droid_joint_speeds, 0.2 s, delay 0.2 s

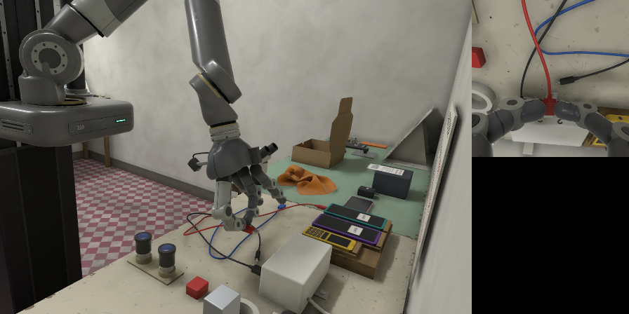R joints -44 41 -47 127 -88 -26 33, 565 -1 843, 33 -7 -94, 15 99 -2, 9, tips 0 -18 159, 30 126 156, 0 14 161, -30 126 155. Torso joints 752. Camera 751 -535 1146, -36 89 -28, 92 39 7

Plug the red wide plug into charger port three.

[0.17, 0.22, 0.15, -0.17, 0.26, -0.02, -0.19, 1.00, 0.000, 0.000, 0.000, 0.000, 0.000, 0.000, 0.000, 0.000, 0.000, 0.000, 0.000, 0.000, 0.001]
